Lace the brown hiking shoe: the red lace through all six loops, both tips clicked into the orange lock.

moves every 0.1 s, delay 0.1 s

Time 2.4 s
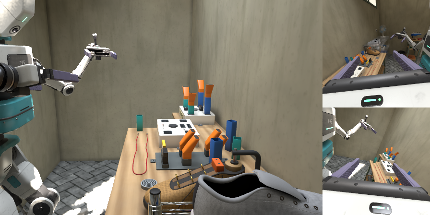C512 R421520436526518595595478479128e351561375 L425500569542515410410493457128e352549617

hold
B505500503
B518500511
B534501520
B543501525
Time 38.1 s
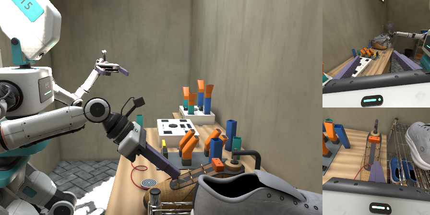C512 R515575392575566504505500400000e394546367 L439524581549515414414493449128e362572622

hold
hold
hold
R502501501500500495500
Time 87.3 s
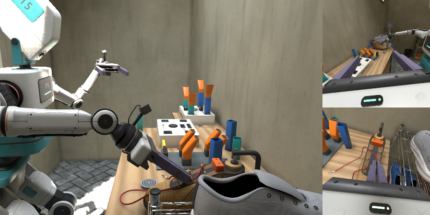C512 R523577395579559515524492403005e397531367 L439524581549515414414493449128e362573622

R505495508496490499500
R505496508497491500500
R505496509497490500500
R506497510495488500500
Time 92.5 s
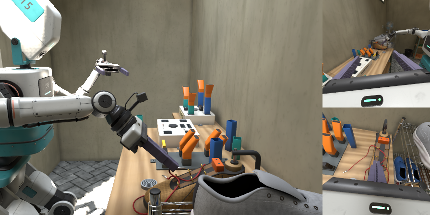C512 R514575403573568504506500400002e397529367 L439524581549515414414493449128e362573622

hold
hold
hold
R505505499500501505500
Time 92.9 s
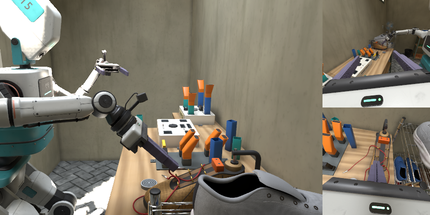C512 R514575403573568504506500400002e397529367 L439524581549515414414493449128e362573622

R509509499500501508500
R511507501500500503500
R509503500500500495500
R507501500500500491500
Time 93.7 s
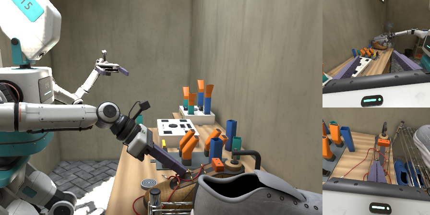C512 R521578403582556504505500400002e399530368 L439524581549515414414493449128e362573622

R505500501501500485500
R503500501501499490500
R502499501
hold
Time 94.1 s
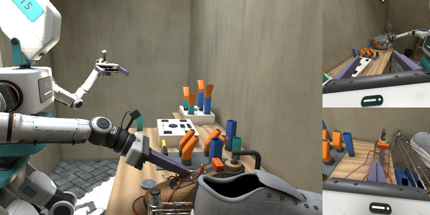C512 R522579403588547505506500400002e396533367 L439524581549515414414493449128e362573622

hold
hold
hold
R502499500500500500510
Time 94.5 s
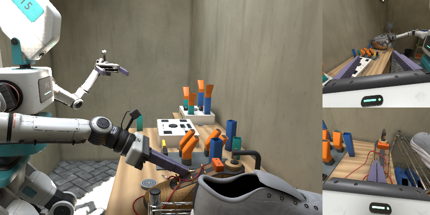C512 R522578404588547505506500400002e396533367 L439524581549515414414493449128e362573622

R502499500500500500507
hold
hold
R501500499500501501506
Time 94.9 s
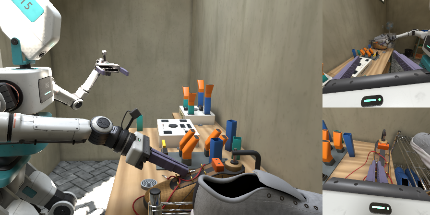C512 R522578404588547505506500400007e397533367 L439524581549515414414493449128e362573622

R500495499500501504500
R499490499499499507511
R488488501496492509500
R477489504494484509500
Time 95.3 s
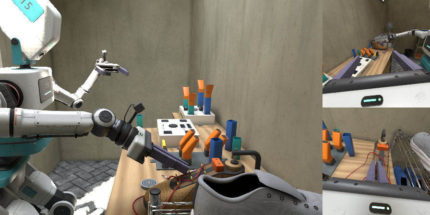C512 R520575404583555507510498401018e396531367 L439524581549515414414493449128e362573622

R467494505494479509500
R458503506496476510500
R453509507498474510504
R452512507498474510500
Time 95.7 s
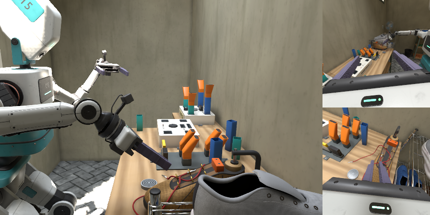C512 R500575405566568533548496412022e385535363 L439524581549515414414493449128e362573622

R459518505498476509500
R469528504498478507500
R477536502498480506500
R483540500498482505500
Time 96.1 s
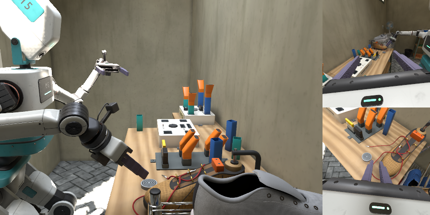C512 R488586407548574547571499430022e382537362 L439524581549515414414493449128e362573622

R488532499498486504500
R495516500
R499504500499498500500
hold
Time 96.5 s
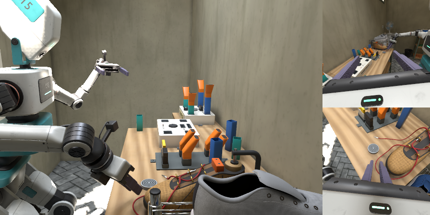C512 R485595406539576552580500440022e384536363 L439524581549515414414493449128e362573622

hold
R501506502500499500496
R502512504500498500492
R503515504500498501500
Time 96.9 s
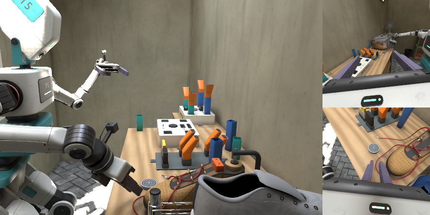C512 R485597407538576552581500441022e386536363 L439524581549515414414493449128e362573622

R503514504
R502510503500499500500
R500506501
R500503500
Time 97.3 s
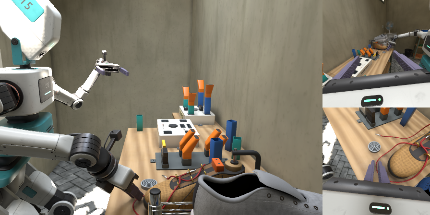C512 R486602409536577553582501443014e388535364 L439524581549515414414493449128e362573622

hold
hold
R501500500500500500486
hold
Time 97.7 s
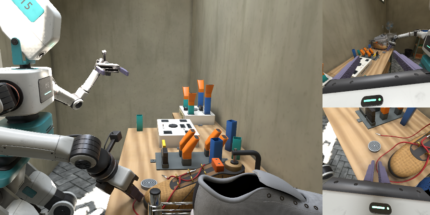C512 R486602409537577553582500443014e388535364 L439524581549515414414493449128e362573622

R500500501
hold
R500500500
hold
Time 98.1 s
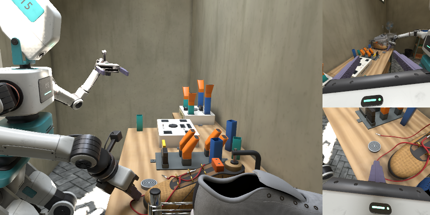C512 R486602409537577553582500443000e389535364 L439524581549515414414493449128e362573622

R498489499
R495469499
R495454499500502499500
R497450500500504499500
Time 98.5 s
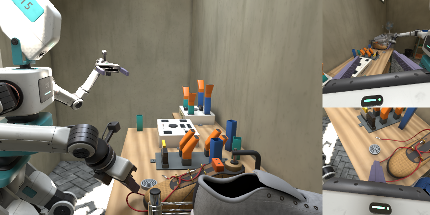C512 R485590408538576552581500442000e385535363 L439524581549515414414493449128e362573622

R500451503501507500500
R504453505502510499500
R508461508502511499500
R513473511501512499500
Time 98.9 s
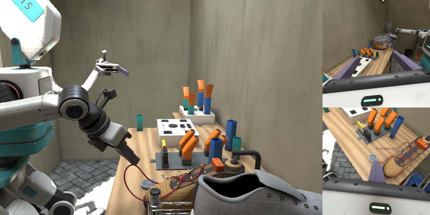C512 R486570410546575548572500431000e383535363 L439524581549515414414493449128e362573622

R518487515501514499500
R522501519501516500500
R525510520500517500500
R526513521500517500500
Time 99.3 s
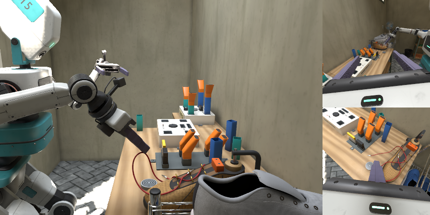C512 R497569419557575534551500414000e390532364 L439524581549515414414493449128e362573622

R524514521500517500500e524489509
R523516519500516500500e525487510
R522519514500515500500
R519526509500514500500
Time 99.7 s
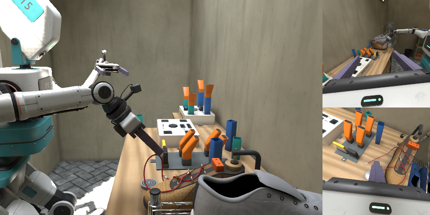C512 R507577427563575519530500405000e402527370 L439524581549515414414493449128e362573622

R515532504500512500500
R513537500500511501500
R512539498501510502500
R512540498500510502500
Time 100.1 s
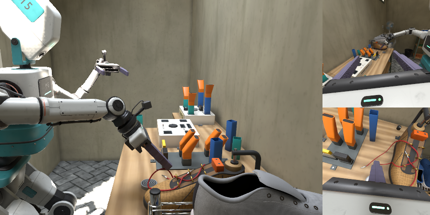C512 R512592428564576510516500401000e411528375 L439524581549515414414493449128e362573622

R508532499500507501500
R503517500500503500500
R501505499500501500518
hold
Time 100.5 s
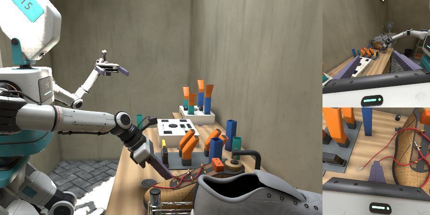C512 R514601427564577506509500400000e415530378 L439524581549515414414493449128e362573622

hold
hold
hold
hold
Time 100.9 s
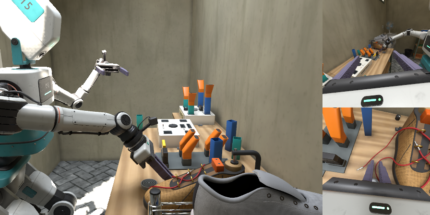C512 R514601427564577506509500400018e415530378 L439524581549515414414493449128e362573622

R500488500
R500467499500500499500e494488497
R502453495500501498500
R505451488500502497500
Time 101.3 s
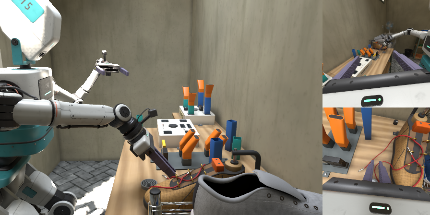C512 R515588426565576505508500400018e413527376 L439524581549515414414493449128e362573622

R508456481500502495500
R511462475500502495500
R514474468500501495500
R518489461500501496500
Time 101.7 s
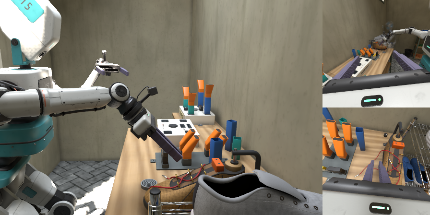C512 R519572416570571504506500400018e408525374 L439524581549515414414493449128e362573622

R519504463500501500500
R519511475500500505500e514494509
R515510488499500506500e516494511
R508505495e508498506
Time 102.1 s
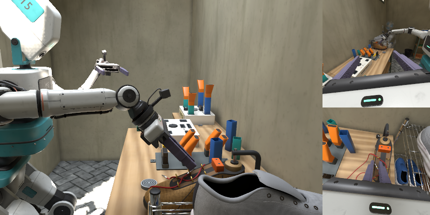C512 R528575404566575504505500400018e412525376 L439524581549515414414493449128e362573622

R502503498500500501500
hold
hold
hold
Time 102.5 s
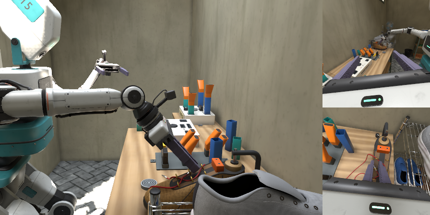C512 R528575404566575504506500400018e413525377 L439524581549515414414493449128e362573622

R499500500500500500504
hold
R501501500500500502500
R501505501500500507500
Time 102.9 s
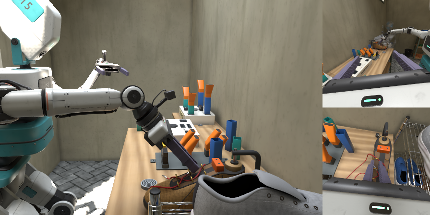C512 R528576404565576504505500400021e413524377 L439524581549515414414493449128e362573622

R501506502499500508500
R501503501
R501501500
hold
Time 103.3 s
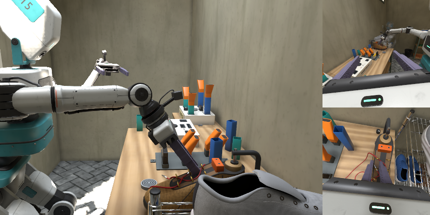C512 R529577404560580503505500400022e417524380 L439524581549515414414493449128e362573622

hold
R500500500500500500478
hold
hold
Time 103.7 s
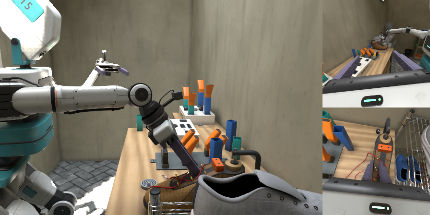C512 R529577404560580503505500400022e417523380 L439524581549515414414493449128e362573622

hold
hold
hold
R501500501500501499500
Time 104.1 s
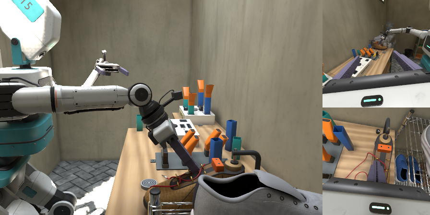C512 R528577404560580503505500400003e416523380 L439524581549515414414493449128e362573622

R503498500501502493500
R505495500502504486500
R505493500502505482500
R504492499502506483500
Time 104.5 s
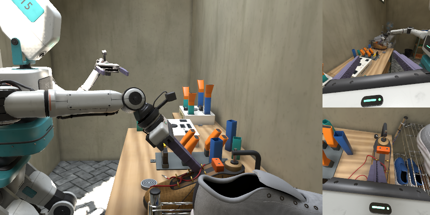C512 R530576404575566500498501400003e411526376 L439524581549515414414493449128e362573622

R505490496504509488500
R507489493506512493500
R507492491506512497500
R504496491504511499500
